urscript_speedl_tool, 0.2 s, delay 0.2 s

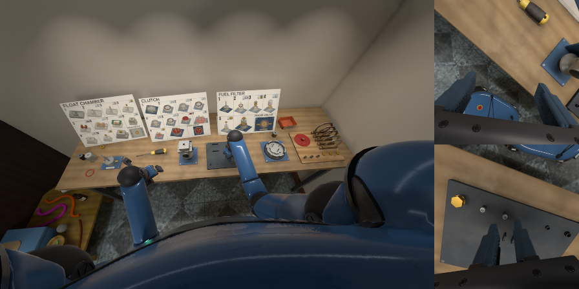R 86 798 411, 0 100 0, -83 0 -56, 25. L -325 690 258, -11 93 36, 80 -13 58, 94. Base. Camera 864, 0 84 54, 100 0 0

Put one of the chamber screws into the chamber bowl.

speedl(in_tool([-0.002, -0.002, 0.016, 0.00, 0.00, 0.00]), a=5) # right
rq_move(188) # right
speedl(in_tool([0.000, 0.000, 0.000, 0.00, 0.00, 0.00]), a=5) # left
rq_move(0) # left
set_base([0.000, 0.000, 0.00])
